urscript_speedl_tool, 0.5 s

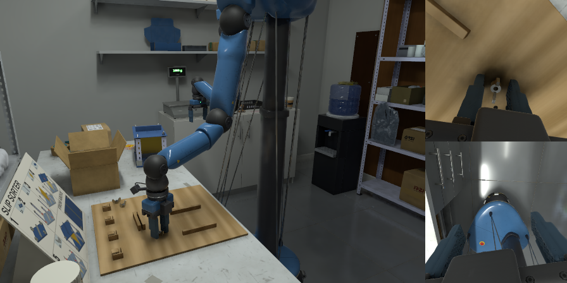R -90 385 1811, 0 100 0, 79 0 61, 94. L -173 551 845, 0 100 0, -59 0 -80, 33. Base. Camera 573, 0 28 96, 100 0 0

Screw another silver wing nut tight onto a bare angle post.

speedl(in_tool([0.000, 0.000, 0.000, 0.00, 0.00, 0.00]), a=5) # right
rq_move(0) # right
speedl(in_tool([0.000, 0.001, 0.001, 0.00, 0.00, 0.00]), a=5) # left
rq_move(254) # left
set_base([0.000, 0.000, 0.000])
